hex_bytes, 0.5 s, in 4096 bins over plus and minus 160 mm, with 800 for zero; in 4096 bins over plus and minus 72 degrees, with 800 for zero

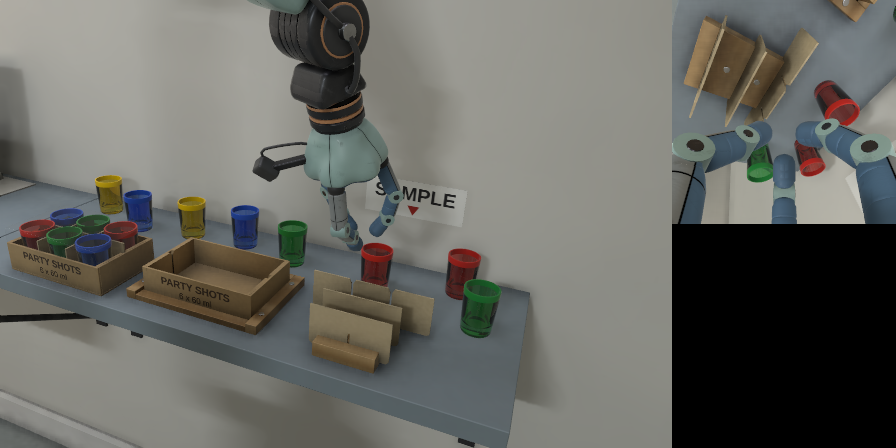R 44 263 603, 23 94 24, 33 -31 89, 22, tips 0 -19 147, 16 10 146, -16 10 146. Base. Camera 405, 2 39 92, 100 -5 0

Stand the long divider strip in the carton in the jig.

7B47FEA2794C88A80FE3080084E8007CA7E17FF8367E37FE800800800
